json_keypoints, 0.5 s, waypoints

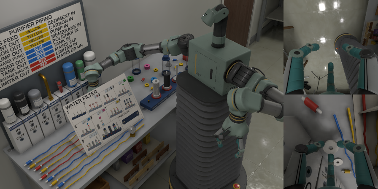R 552 -470 846, 1 0 -100, 60 80 0, 39, tips 0 -28 146, 24 14 146, -23 14 146. L 346 433 1122, 1 0 -100, 64 -77 0, 69, tips 0 43 147, 37 -21 147, -37 -21 147. Base. Camera 1033 957 2017, -39 -69 -60, -84 53 -6
{"right": {"points": [551.0, -469.7, 966.0, 534.1, -493.4, 845.9, 569.8, -446.4, 846.1], "thumb": [0.0, -27.5, 146.4], "index": [24.3, 13.8, 146.0], "middle": [-23.5, 13.6, 146.4]}, "left": {"points": [345.6, 432.8, 1241.9, 375.0, 398.4, 1122.1, 317.6, 466.8, 1121.7], "thumb": [0.0, 42.9, 146.5], "index": [36.8, -21.4, 146.8], "middle": [-36.7, -21.4, 146.8]}, "base": [0.0, 0.0, 0.000]}

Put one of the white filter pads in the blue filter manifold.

{"right": {"points": [479.8, -448.2, 1151.9, 471.6, -468.7, 1031.9, 488.6, -427.7, 1031.9], "thumb": [0.0, -22.8, 145.1], "index": [18.7, 10.7, 144.4], "middle": [-17.4, 10.1, 144.1]}, "left": {"points": [344.2, 433.3, 1242.0, 374.0, 398.7, 1122.2, 316.2, 467.5, 1121.7], "thumb": [0.0, 42.7, 147.0], "index": [37.0, -21.6, 146.8], "middle": [-37.0, -21.6, 146.8]}, "base": [0.0, 0.1, 0.000]}
